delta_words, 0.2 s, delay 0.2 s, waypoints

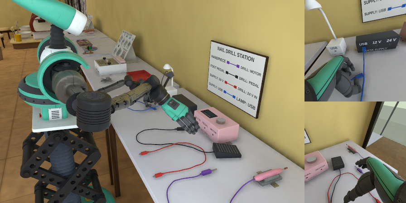R 129 512 919, 29 91 31, 74 0 -68, 96, tips 15 -12 123, 21 106 124, 4 106 125, -13 107 122, -28 104 102. L -3 668 1412, 29 91 -30, -75 2 -67, 13, tips 17 -27 106, 17 -67 107, 6 -43 74, -10 -40 66, -21 -39 60. Base. Camera 686, -1 41 91, 100 1 0

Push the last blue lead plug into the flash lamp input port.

R up 1 L right 4 down 18 near 5 tipaway 0 close 2t500500500i500502499m500499500r501500500l500500500 B500500500
